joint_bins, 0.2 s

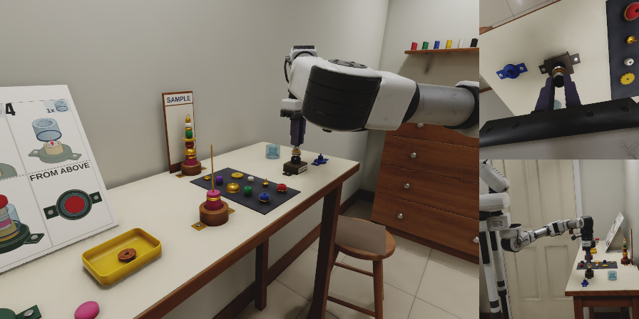R joints -41 94 78 112 81 99 128, 673 -118 96, 0 -1 -100, 34 94 0, 17. Torso joints 601. Camera 479 622 291, 44 -84 -32, -89 -46 0

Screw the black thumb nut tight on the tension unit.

129 124 126 128 130 131 202 27 128
